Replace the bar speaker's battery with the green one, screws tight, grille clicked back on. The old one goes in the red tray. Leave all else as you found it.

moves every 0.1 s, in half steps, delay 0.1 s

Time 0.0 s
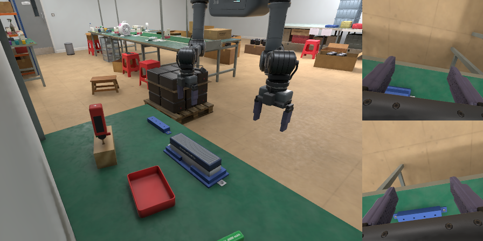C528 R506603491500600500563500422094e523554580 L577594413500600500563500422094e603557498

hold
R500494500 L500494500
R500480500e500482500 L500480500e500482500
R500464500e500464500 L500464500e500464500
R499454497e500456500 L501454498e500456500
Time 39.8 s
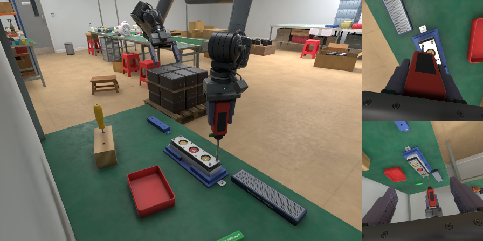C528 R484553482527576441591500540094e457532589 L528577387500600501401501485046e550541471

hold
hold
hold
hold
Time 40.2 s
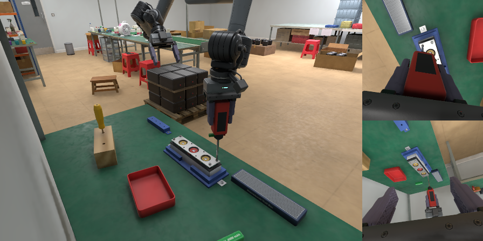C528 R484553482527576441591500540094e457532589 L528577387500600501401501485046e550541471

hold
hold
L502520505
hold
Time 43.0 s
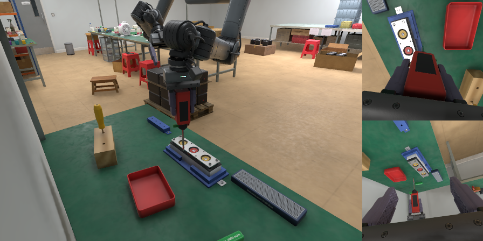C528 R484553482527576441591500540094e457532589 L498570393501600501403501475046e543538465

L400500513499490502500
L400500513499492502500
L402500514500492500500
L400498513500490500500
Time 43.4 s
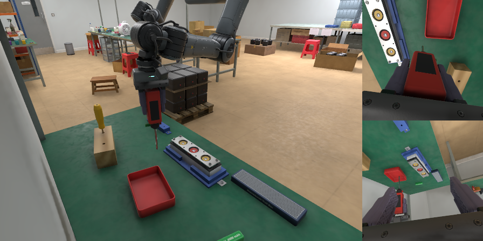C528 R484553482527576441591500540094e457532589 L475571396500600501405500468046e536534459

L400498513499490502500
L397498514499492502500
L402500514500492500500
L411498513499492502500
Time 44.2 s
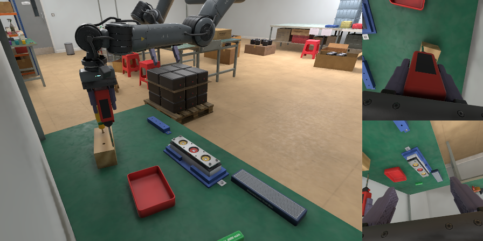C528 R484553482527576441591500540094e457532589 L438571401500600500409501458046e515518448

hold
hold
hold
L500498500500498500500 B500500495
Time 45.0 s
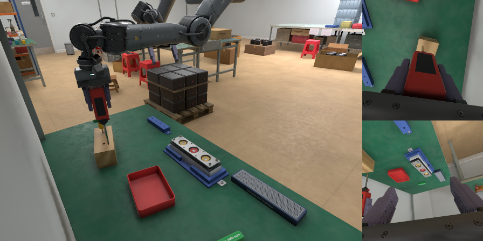C528 R482553485524576439593500536094e459532593 L431571407500600501408500462046e510518450

hold
hold
hold
hold
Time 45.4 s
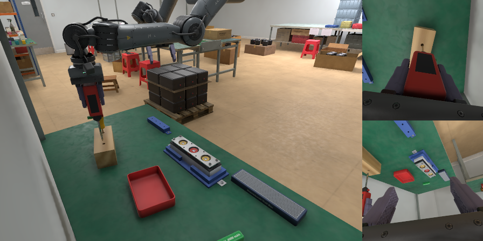C528 R480553488521576438595500532094e462532596 L426571411500600500406500465046e507518451

hold
hold
L500506500
L501516503
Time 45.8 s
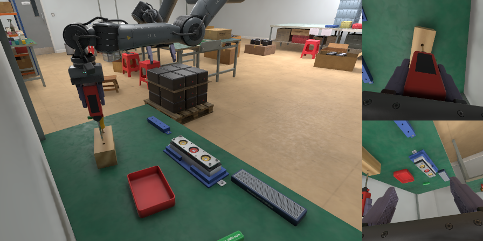C528 R480553488521576438595500532094e462532596 L426572411500600500406500465046e507518451

L501522503
L500522500
L501530498
L501540498
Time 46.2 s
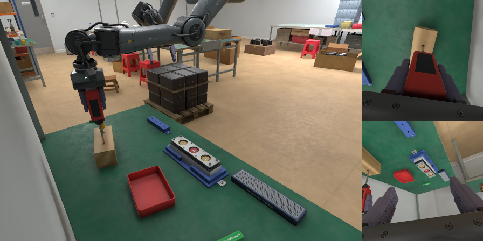C528 R480553488521576438595500532094e462532596 L426576412500600501406500465046e507518451

L500548500
L500550500
L500542500
L500532500500502500528
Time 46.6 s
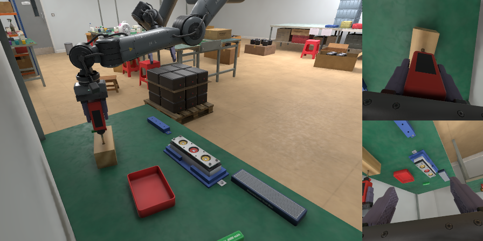C528 R480553488521576438595500532094e462532596 L426587412500600500406500465046e507517450

L500516500
hold
hold
hold
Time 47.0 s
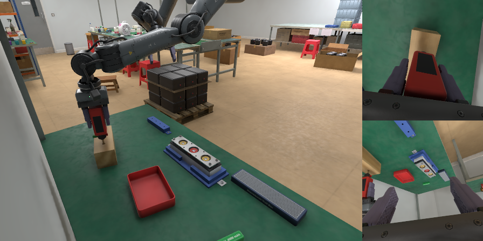C528 R480553488521576438595500532094e462532596 L426591412500600501406500466050e506516449

hold
hold
hold
L499466502
L499430502
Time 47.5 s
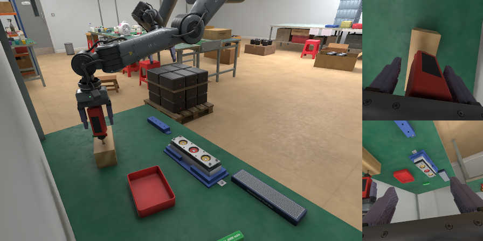C528 R480553488521576438595500532094e462532596 L426591412500600500406500466074e506516449

L500408500
L509406499501498498494
L544432497501494498500
L583470494500492500500
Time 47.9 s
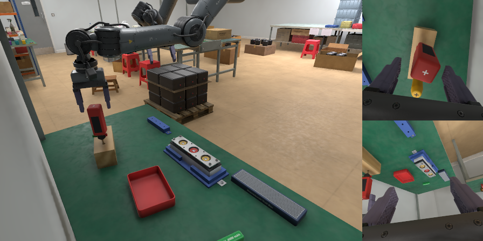C528 R480553488521576438595500532094e462532596 L426575412500600500406500466074e508519451

L607500492500490500500
L610514490501488498500
L603526490501488498500
L601538492501490498500
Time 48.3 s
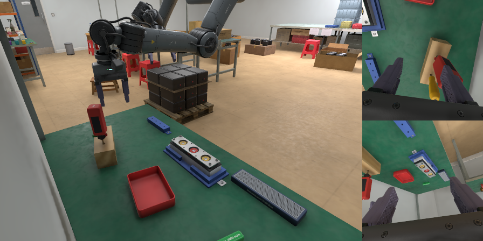C528 R480553488521576438595499532094e462532596 L444569410499600500408499460068e522531458

L600548493501490498500
L596550492500488500500
L594550491500488500500
L594550493499490497500
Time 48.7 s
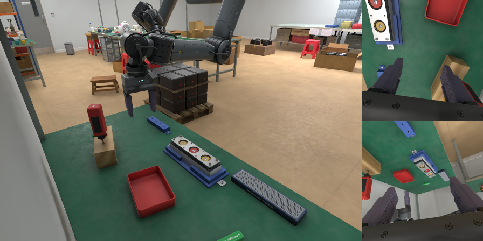C528 R480553488521576438595500532094e462532596 L469579408499600500413500451068e537538465

L594550493499490497500
L594550491500490500500
L596550492500490500500
L594550493500490500500
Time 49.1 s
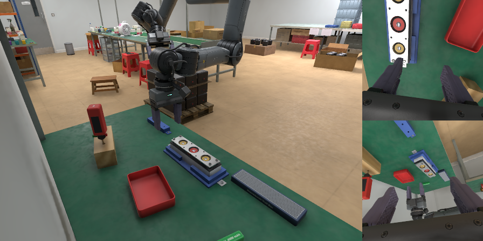C528 R480553488521576438595500532094e462532596 L488589406500600500416500445068e550542473

L583544494500490500500
L568534495500492500500
L537520498
L511506500500498500500
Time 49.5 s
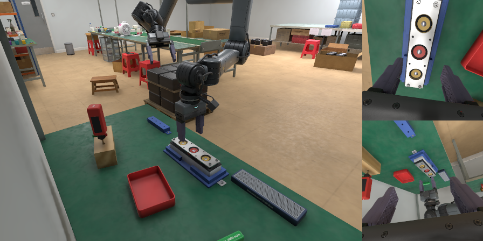C528 R480553488521576438595500532094e462532596 L509600404500600500421500438068e558542479

hold
hold
L498520499501500498497
L498542499
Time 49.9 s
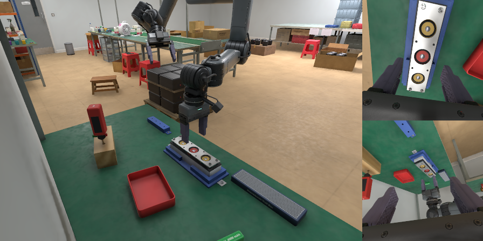C528 R480553488521576438595500532094e462532596 L510601404500600500422500438068e558542480

L500546500
L499542502499498502500
L499538502
L500532500
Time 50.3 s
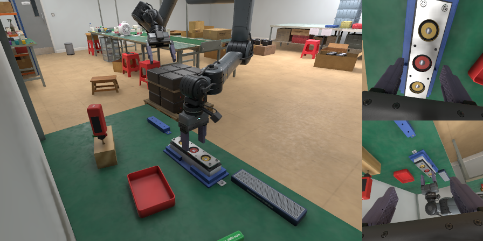C528 R480553488521576438595500532094e462532596 L510610404500600500422500437065e560542477

L500520500
hold
hold
L500498500500500500460
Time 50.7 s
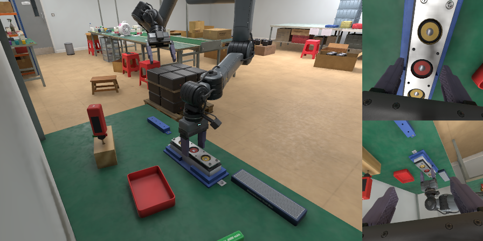C528 R480553488521576438595500532094e462532596 L510615404500600500422500437065e561542476

L500500500500500500460
L500500500500500500460
hold
L501500498500500500460
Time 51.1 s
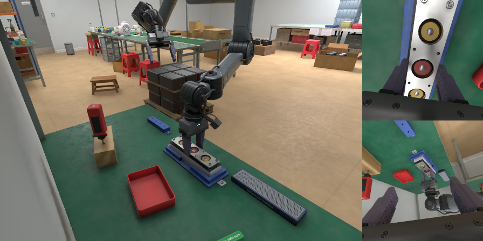C528 R480553488521576438595500532094e462532596 L510615404500600500422500437049e561542476

L501500498500500500490
L500498500500500500490
L500494500500500500490
L500490500
L500488500
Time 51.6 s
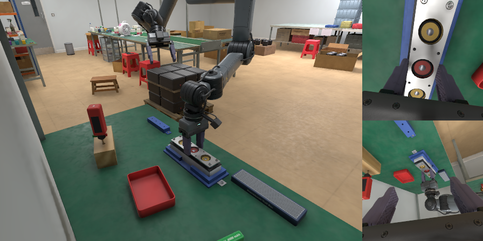C528 R480553488521576438595500532094e462532596 L510615404500600500422500437049e561542476

L500488500
L500492500
hold
hold
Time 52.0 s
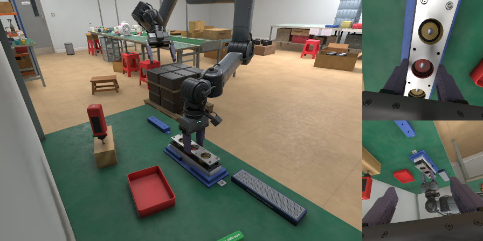C528 R480553488521576438595500532094e462532596 L510612404500600500422500437049e561542477

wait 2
L501476498
L509458493500506500500
L531470473500524500500
L557492453500544500500
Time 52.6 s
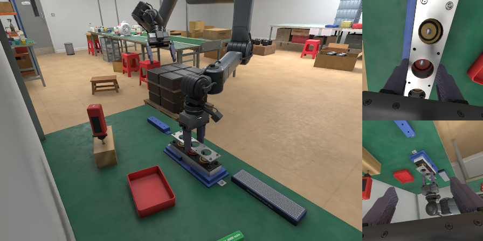C528 R480553488521576438595500532094e462532596 L510609404500600500422500438049e560542478

L573500439500554500500
L575502438500558500500e501498468
L575504438498558499500e505496462
L575504438498558499500e514496450
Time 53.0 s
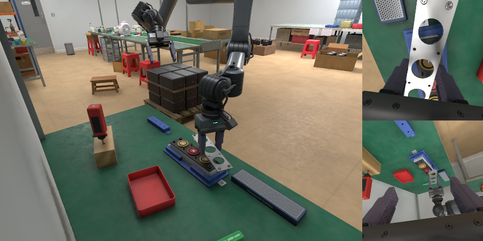C528 R480553488521576438595500532094e462532596 L523607393500600500405500468049e558542472

L576502436500558500500e516492442
L576502436500556500500e522488438
L575504438500556500500e534484434
L575504438500558500500
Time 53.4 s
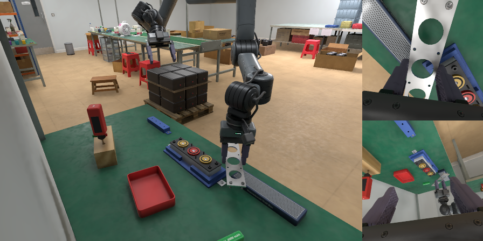C528 R480553488521576438595500532094e462532596 L542608377500600500402500518049e562540460

L576502436498558499500e562464416
L576504436498558499500e580448408
L572506441500556500500e579434405
L566512447502552501500e564428410
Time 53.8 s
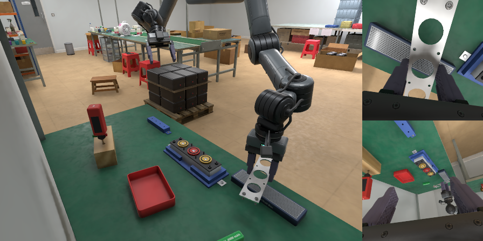C528 R480553488521576438595500532094e462532596 L558609363500600500419500559049e575532441

L544528467502532501500e534444436
L522538485500512500500e506468464
L505528498e498488487
L501510498
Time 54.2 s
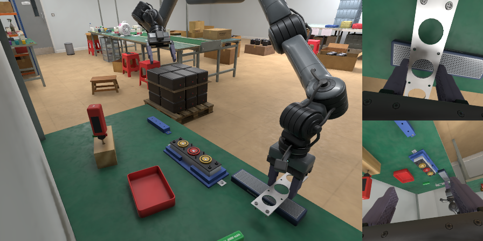C528 R480553487521576438595500532094e462532596 L569613355500600501437499578049e583520426

hold
hold
hold
L499518502
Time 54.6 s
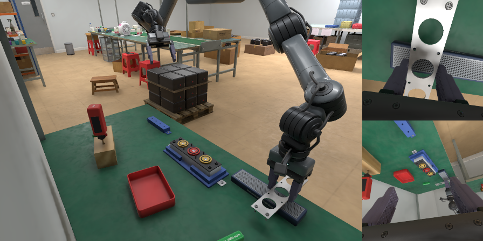C528 R480553488521576438595500532094e462532596 L569616355500600500437500578049e583520425

L501536503e490492486
L499534502e489490483
L500520500500500500517e490492488
L500510500e494494494
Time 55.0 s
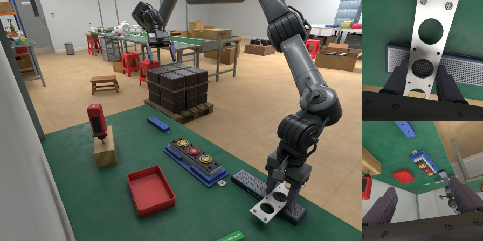C528 R480553488521576438595500532094e461532596 L569622355500600500437500578049e581518423

hold
hold
hold
hold
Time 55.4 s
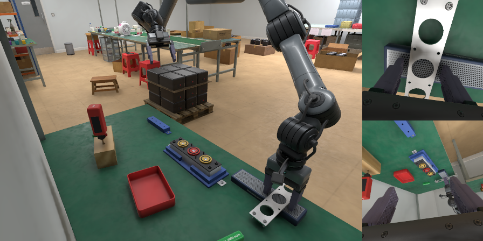C528 R480553488521576438595500532094e461532596 L569623355500600500437500578066e580518422

L497468501e525496507
L492438506500496500508e543496516
L473438522500478500500
L448454543500460500500
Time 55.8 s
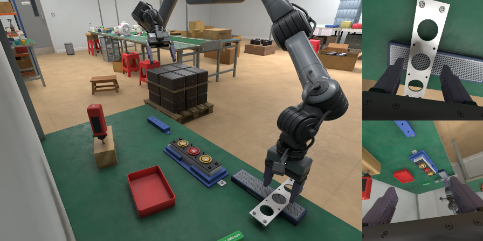C528 R480553487521576438595500532094e461532596 L568614356500600500435500576066e585518424

L428472559500446500500
L421480565500438500500e467554563
L419484566500438500500e451554565
L416486568500436500500e439550563
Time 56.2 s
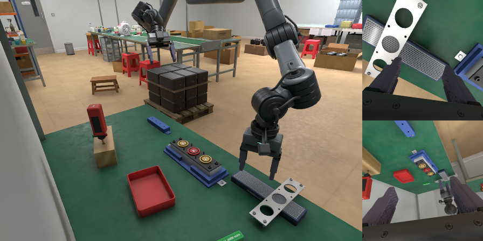C528 R480553488521576438595500532094e462532596 L552608369500600500410500543074e584527436

L414486567500436500500e417552570
L414486567500438500500e392550587
L416488570502438501500e391540601
L416488570502436501500e420526599
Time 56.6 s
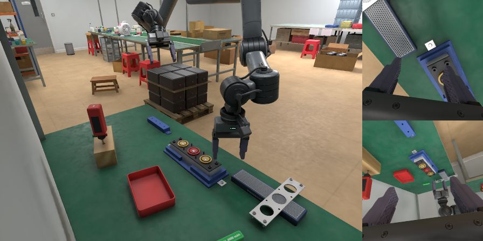C528 R480553488521576438595500532094e462532596 L534605384500600499400500496074e567538453

L418488568500438500500e454514581
L421486565500440500500e477508564
L430488560500446500500e489504549
L439492551500454500500
